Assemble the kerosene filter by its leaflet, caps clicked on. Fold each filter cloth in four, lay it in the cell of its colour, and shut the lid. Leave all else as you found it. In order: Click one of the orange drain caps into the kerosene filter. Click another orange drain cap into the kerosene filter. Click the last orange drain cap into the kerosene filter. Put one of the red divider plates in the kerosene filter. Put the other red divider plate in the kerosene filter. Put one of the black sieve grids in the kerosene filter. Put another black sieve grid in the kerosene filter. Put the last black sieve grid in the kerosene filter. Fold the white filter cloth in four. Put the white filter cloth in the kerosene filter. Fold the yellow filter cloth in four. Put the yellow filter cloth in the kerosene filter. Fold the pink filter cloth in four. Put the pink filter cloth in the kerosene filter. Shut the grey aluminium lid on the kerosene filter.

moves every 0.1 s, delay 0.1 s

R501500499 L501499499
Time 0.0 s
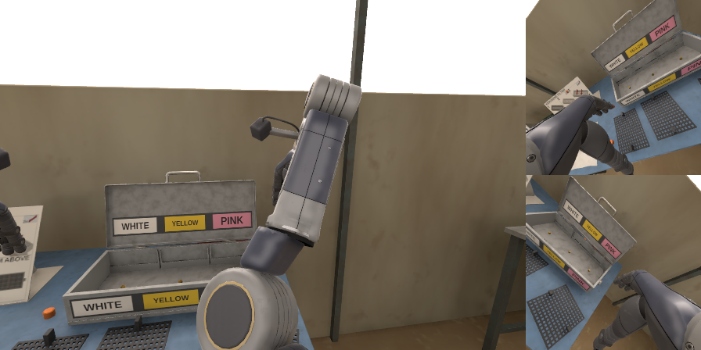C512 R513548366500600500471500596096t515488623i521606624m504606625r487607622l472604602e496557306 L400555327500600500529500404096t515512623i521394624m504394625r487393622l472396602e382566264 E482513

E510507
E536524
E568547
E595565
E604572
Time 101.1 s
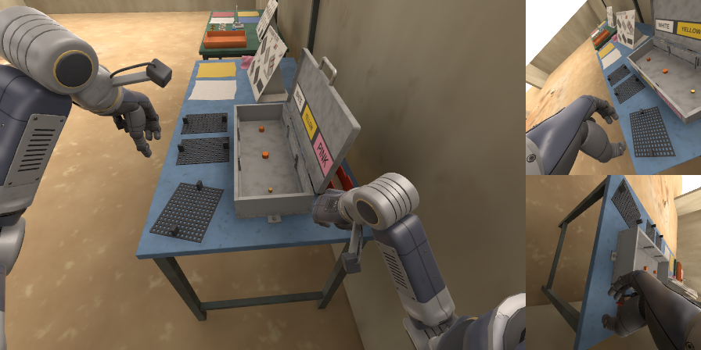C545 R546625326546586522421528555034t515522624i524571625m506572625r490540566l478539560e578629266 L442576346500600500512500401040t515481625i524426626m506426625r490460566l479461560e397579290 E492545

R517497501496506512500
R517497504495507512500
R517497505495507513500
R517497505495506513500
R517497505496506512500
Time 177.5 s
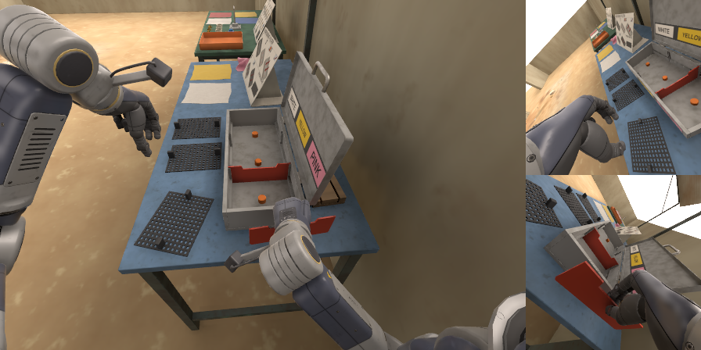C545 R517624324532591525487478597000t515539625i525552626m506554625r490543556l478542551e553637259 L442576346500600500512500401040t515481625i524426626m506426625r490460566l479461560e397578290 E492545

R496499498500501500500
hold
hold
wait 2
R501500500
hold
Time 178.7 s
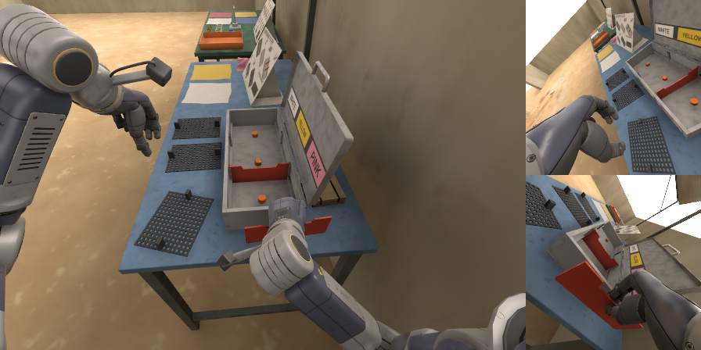C545 R515624324533591525488477597000t515539625i525552626m506554625r490543556l478542551e553637263 L442576346500600500512500401040t515481625i524426626m506426625r490460566l479461560e397578290 E492545

B497508493
B494517485
B492526477
B489534469
B486541463
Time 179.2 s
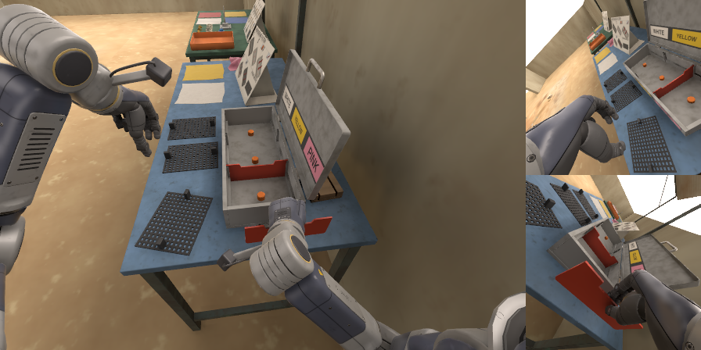C545 R515624324532591525489478597000t515539625i525552626m506554625r490543556l478542551e553637264 L441576346500600500512500401040t515481625i524426626m506426625r490460566l479461560e397578289 E492545

R499499499 B484548457
B483554452
B483559448
B482562445
B481564442
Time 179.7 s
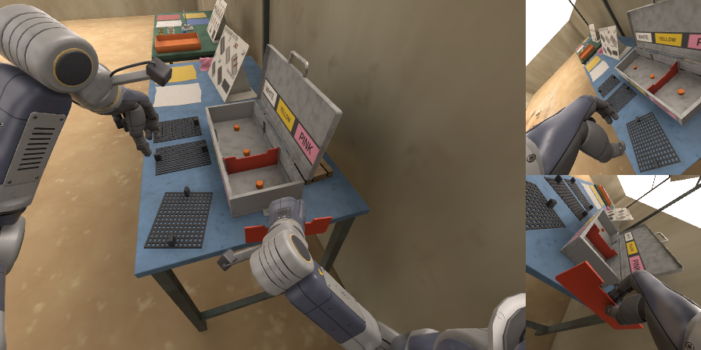C545 R515624324532591525488477597000t515539625i525552626m506554625r490543556l478542551e554637266 L441576346500600500512500401040t515481625i524426626m506426625r490460566l479461560e399578289 E492545

B480565441
B480566441
B481564442
B482561445
B482558449
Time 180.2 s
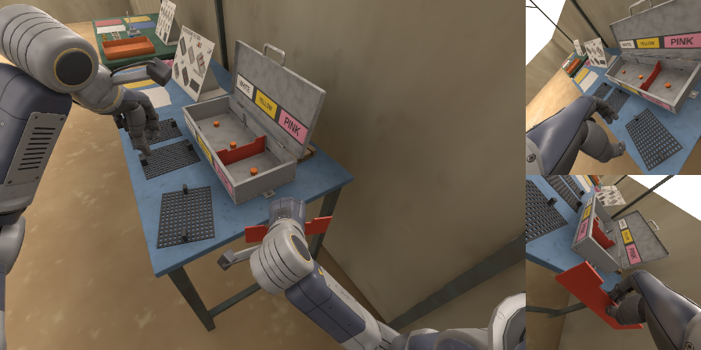C545 R515624324533591525488477597000t515539625i525552626m506554625r490543556l478542551e553637264 L442576346500600500512500401040t515481625i524426626m506426625r490460566l479461560e397578290 E492545

B483553453
B485547457
B488540463
B490532470
B492524478
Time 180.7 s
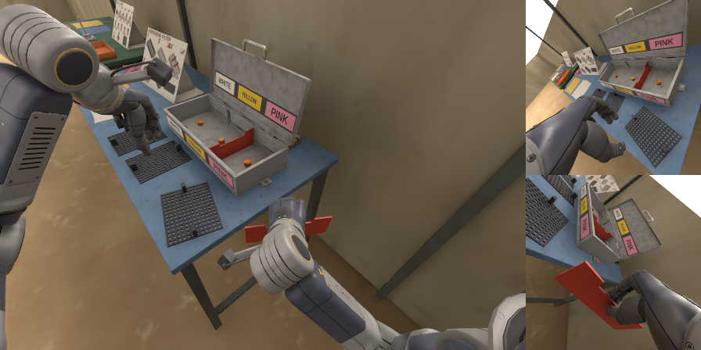C545 R515624324533591525488477597000t515539625i525552626m506554625r490543556l478542551e554637265 L442576347500600500512500401040t515481625i524426626m506426625r490460566l479461560e399579290 E492545

B494516486
B497507494
B499504497
B499508493
B499517486
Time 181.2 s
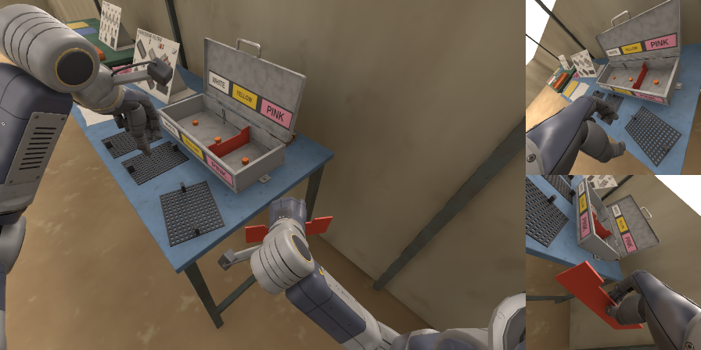C545 R515624324532591525489477597000t515539625i525552626m506554625r490543556l478542551e553637263 L442576346500600500512500401040t515481625i524426626m506426625r490460566l479461560e397578290 E492545

B499525480
B498532474
B497539468
B497545463
B497550459
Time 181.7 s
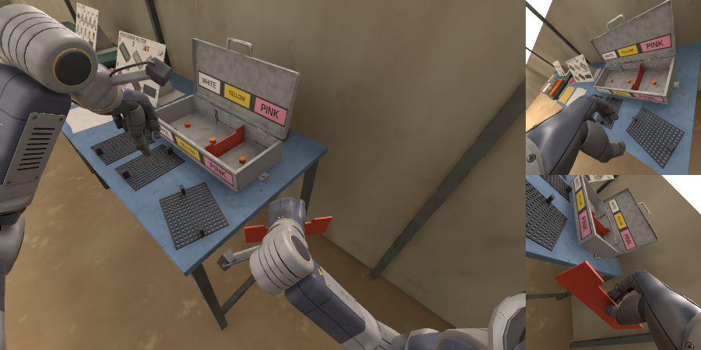C545 R515624324532591525488477597000t515539625i525552626m506554625r490543556l478542551e554637264 L441576346500600500512500401040t515481625i524426626m506426625r490460566l479461560e398578289 E492545

B497554455
B498559452
B498562449
B498565447
B497566445
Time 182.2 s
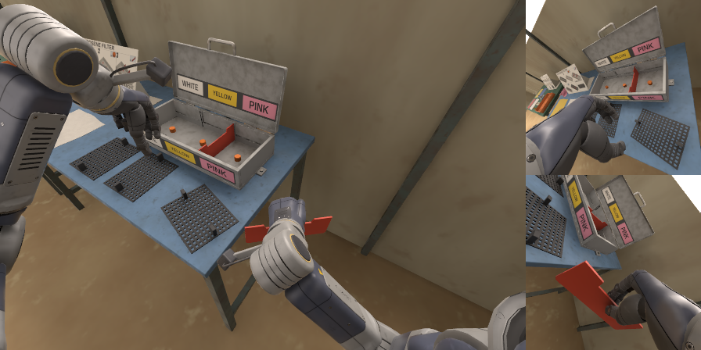C545 R515624324532591525488477597000t515539625i525552626m506554625r490543556l478542551e555637265 L442576346500600500512500401040t515481625i524426626m506426625r490460566l479461560e399578289 E492545

B497568444
B497568444
B498567445
B498564447
B498562449
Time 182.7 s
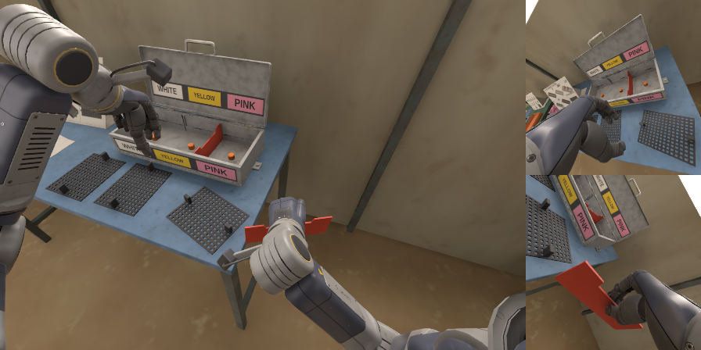C545 R515624324533591525488477597000t515539625i525552626m506554625r490543556l478542551e555637265 L442576346500600500512500401040t515481625i524426626m506426625r490460566l479461560e400578289 E492545

B497559451
B497555454
B497550459
B498544464
B498538468
